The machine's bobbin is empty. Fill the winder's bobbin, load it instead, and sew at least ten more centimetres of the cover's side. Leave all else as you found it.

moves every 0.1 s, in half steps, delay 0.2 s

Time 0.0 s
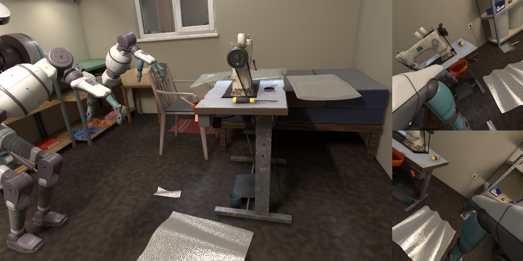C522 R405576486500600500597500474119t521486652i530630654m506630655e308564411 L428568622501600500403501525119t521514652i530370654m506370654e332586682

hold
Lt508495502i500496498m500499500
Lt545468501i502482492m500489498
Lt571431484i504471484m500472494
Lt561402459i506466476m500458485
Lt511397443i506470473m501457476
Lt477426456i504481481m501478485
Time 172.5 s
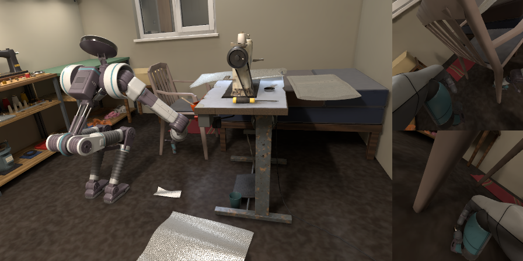C522 R426782801493600499485500599008t524538633i526576636m509556579e457664684 L353631805496600493442492419014t524466633i526418635m508445593e250642810

R500496500
R500490498
R501480496
R500474492499502498500
R500468482
R500466475500500500500
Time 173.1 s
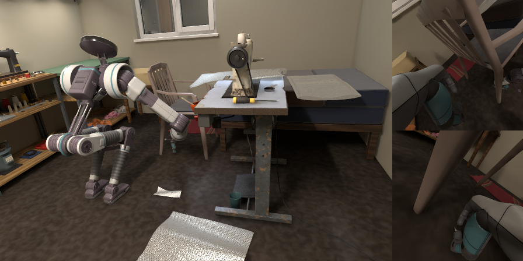C522 R427778800494600499485500599008t525538633i526576636m509556579e458663682 L353631805496600493442492419014t524466633i526418635m508445593e250643810

R504468476
R502478482
R500488490
R501496496
hold
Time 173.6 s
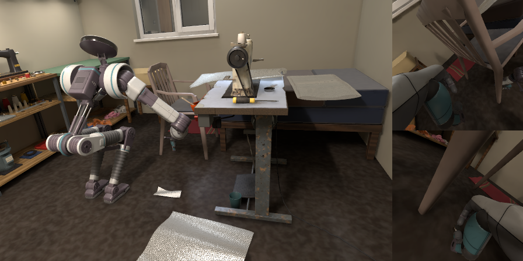C522 R427772795494600499485500599008t525538633i526576636m509556579e461660675 L353631805496600493442492419014t524466633i526418635m508445593e250643810

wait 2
R502492482
R505484462
R509476438
R509472426500500502500
R509468418t500507498i501493497
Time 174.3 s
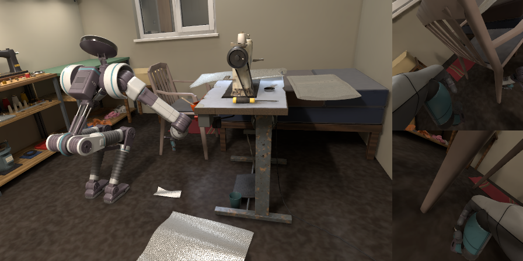C522 R427770790494600499485500599008t525538633i526576636m509556579e463658669 L353631805496600493442492419014t524466633i526418635m508445593e250643810

R509468418
R508472432
R506480448
R505490472
hold
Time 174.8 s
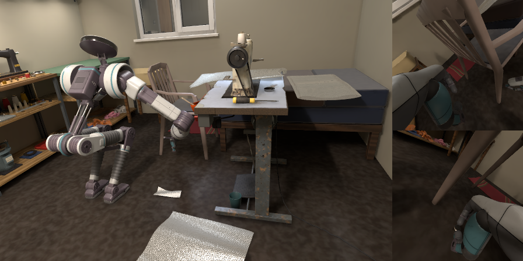C522 R430762772493600499486500599007t524538633i526576636m509556579e469648653 L353631805496600493442492419014t524466633i526418635m508445593e250643810

R500500500
hold
hold
B499501499
B495505495
B490512490
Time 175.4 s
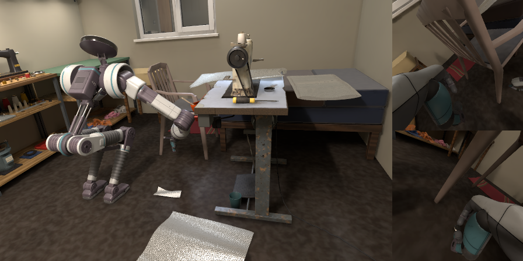C522 R430761769493600499485500599007t524538633i526576636m509556579e469647652 L353631805496600493442492419014t524466633i526418635m508445593e250642810

B484519485
B479524480
B475529476
B472533472
B469537470
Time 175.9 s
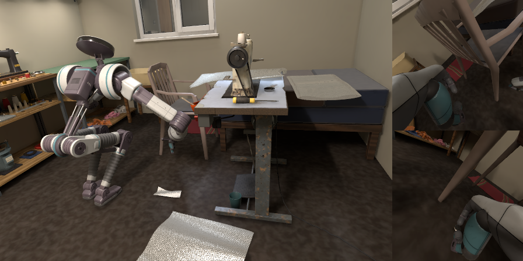C522 R425761760493600499490500600007t524538633i526576636m509556579e457647639 L350631799495600493438492422014t524466633i526418635m508445593e247642808

B467539468
B467539468
B467538468
B469537469
B471535471
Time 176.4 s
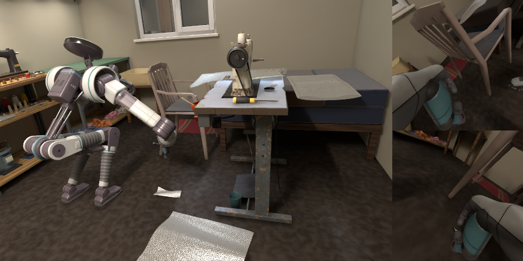C522 R412761739493600500501500600007t524538633i526576636m509556579e431647615 L342631786495600494430492429014t524466633i526418635m508445593e241642807

B474531475
B478526479
B483520483
B488514487
B493507493
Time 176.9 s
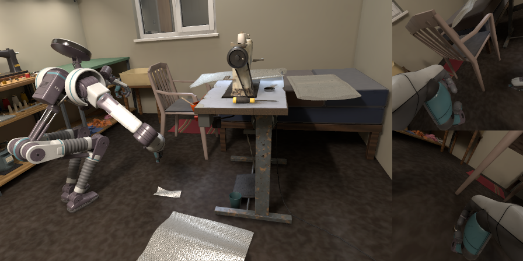C522 R400761723493600501510500599007t524538633i526576636m509556579e408647599 L334631776494600495424492436014t524466633i526418635m508445593e236642806

B497502496
B500499491
B500499479
B499498467
B498498456
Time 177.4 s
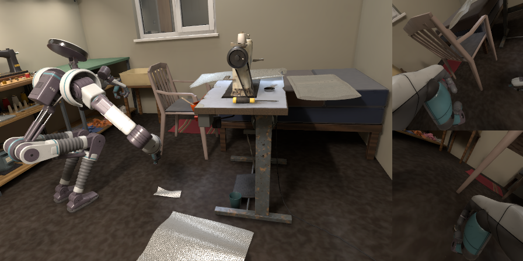C522 R399761717493600501513500599007t524538633i526576636m509556579e404647592 L335631773494600495422492438014t524466633i526418635m508445593e239643806

B498497446
B498497437
B497496430
B497496424
B497496419
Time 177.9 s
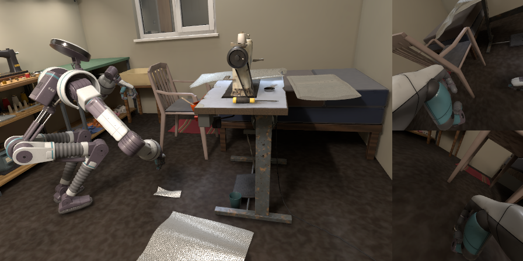C522 R413761684493600502533500594007t524538633i526576636m509556579e393647562 L361631751493600496411492455014t524466633i526418635m508445593e273643803

B497496416
B497495415
B497495415
B497495417
B497496421
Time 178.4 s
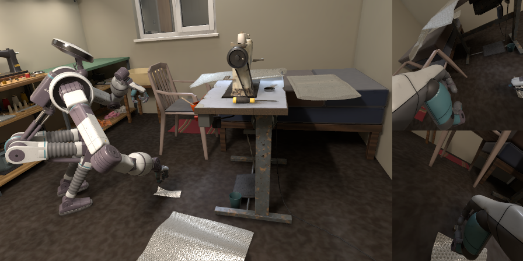C522 R420761638494600504557500582007t524538633i526576636m509556579e366647522 L387631716492600498402492480014t524466633i526418635m508445593e320642787

B497496426
B498496432
Rt501507497 B498497440
B498497450
B498498460
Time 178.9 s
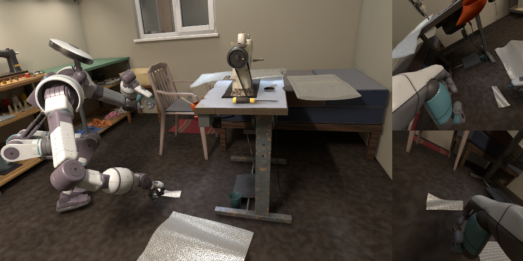C522 R414761592495600506576500565007t524538633i526576636m509556579e333647494 L404631675492600500401492506014t524466633i526418635m508445593e356642763

B499498471
B500499482
hold
hold
hold
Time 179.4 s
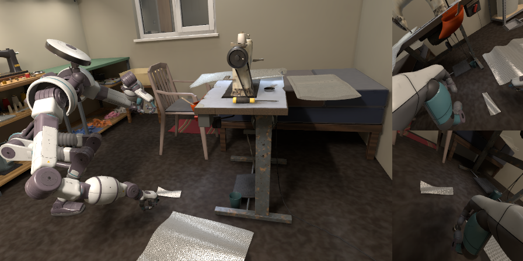C522 R408761573496600506583500556007t524538633i526576636m509556579e319647487 L407631657492600501402492517014t524466633i526418635m508445593e367642752

hold
hold
R501476502498508500500
R503448505496518501500
R507416506496524501500
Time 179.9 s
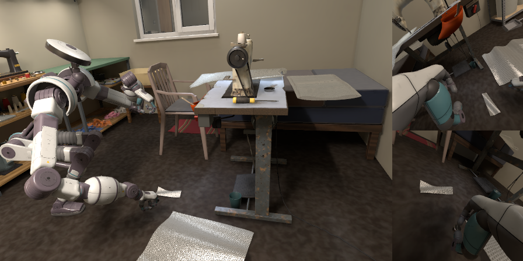C522 R408761573496600506583500556007t524538633i526576636m509556579e319647487 L407631657492600501402492517014t524466633i526418635m508445593e367643752

R513400505496528501500
R518390504496526501500e487484487
R519388507495524503500e503480486
R521388505497520503500e516474485
R523388506497516503500e522474487
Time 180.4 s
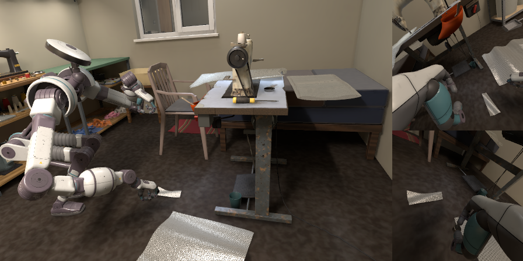C522 R411735574496600503594503535007t524538633i526576636m509556579e313645484 L407631657492600501402492517014t524466633i526418635m508445593e367643752

R524390504497514503500e528474488
R524390504499512504500e531472489
R524390502499510504500e532470487
R524390502499508504500e537472492
R524388502499506504500e539472493
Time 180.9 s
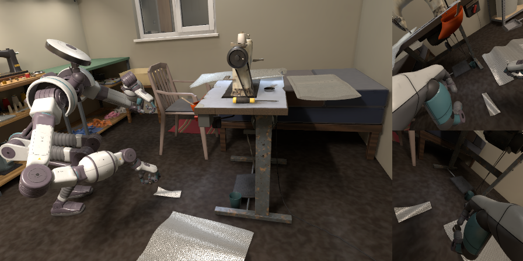C522 R416710575494600503597505523007t524538633i526576636m509556579e319638481 L407631657492600501402492517014t524466633i526418635m508445593e367642752

R524390502501506504500e538472495 L502498499
R525388500501504504500e540472495 L518492486497504495500e508480508
R523390499499504504500e542474498 L536486471492508490500e514460518
R521388499499502504500t501507497i501494497 L558478456489512485500e525440524
R519388498499502504500i501493497 L571472443486514480500e527456507
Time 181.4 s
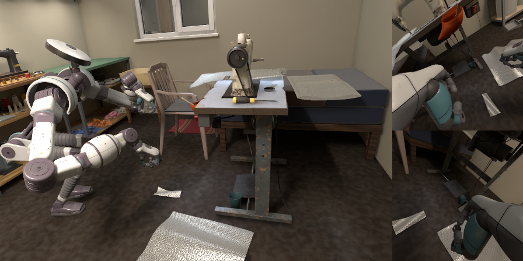C522 R422682575491600503598508518007t524538633i526576636m509556579e329631479 L409630655494600500402494519014t524466633i526418635m508445593e369639754

R515388495501502504500 L577466434483516477500e524482485
R514388495 L578466432481516475500e519504472
R512388495 L576464432481516475500e518510467
R512386495 L574466431484516473500e519512465
R507388496 L571464428482514473500e518512461
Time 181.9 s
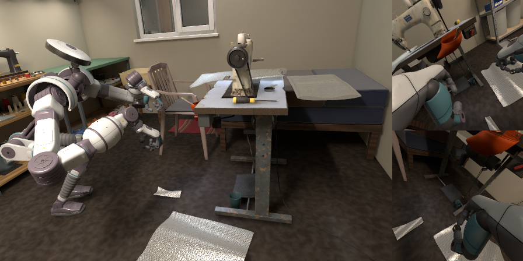C522 R426653575489599503598510517007t525538633i526576636m509556579e339624479 L428623640510599488406513531014t524466633i526418635m508445593e376633750

R503388495502502500500 L569462426482514471500
R498388491 L564458423482512471500
R494386490502502499500 L558458419483512469500
R492386490504504499500 L551456417483510467500
R488388489505504497500 L543454416484508465500e518518443
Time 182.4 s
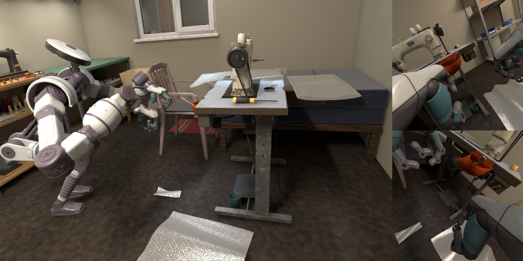C522 R426624573489599504598510516007t525538633i526576636m509556579e348616480 L445612621529592473416538538014t524466633i526418635m508445593e381636738

R484390488505504495500 L526450410486504464500e520518435
R479390487508506494500e508442485 L512448406488500462500e518522424
R475390486510508494500e495426476 L499444403489496460500e515528413
R473392485512508495500e493436480 L496444404491494461500e514526409
R474410488512506495500i501494497 L512448408490496463500e513520413
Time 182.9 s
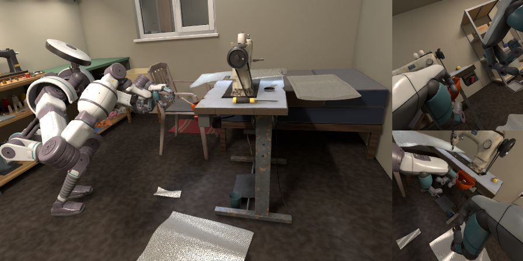C522 R422596570494599510599505512007t525538633i526576636m509556579e352604478 L454599599552576462432564536014t524466633i526418635m508445593e387640721

R481434491510506494500i501493497 L533456415489498467500e510514422
R489466495 L542466434490500473500e506510440
R496488499t501505498i501495498 L538472454491502479500e504506458
Rt501503499i501497498 L524484475
Rm500500501
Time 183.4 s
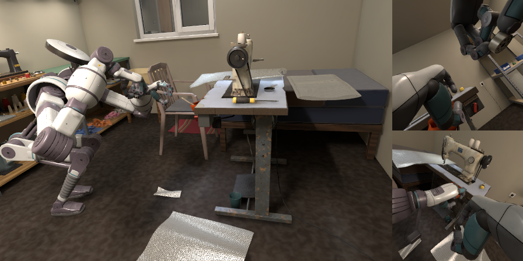C522 R417579568499599517600500507007t525538633i526576636m509556579e352597476 L460587579571556458452583529014t524466633i526418635m508445593e389642704

Rm500500502
hold
hold
L489500520501492502500
L478500542503484505500
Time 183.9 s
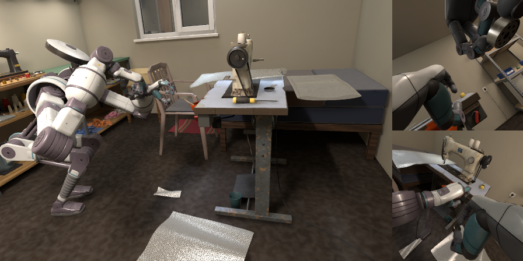C522 R417579568499599517600500507008t525538633i527576636m508556581e352598477 L462585576573553456454585527014t524466633i526418635m508445593e390642702

L467498568505478512500e494504515
L464498584508474518500e501492521
L463494594511474523500e509478525
R500500502500498500500 L467492597514478528500e514470526
R504498511496490499500e510488502 L472490600515484532500e524442553
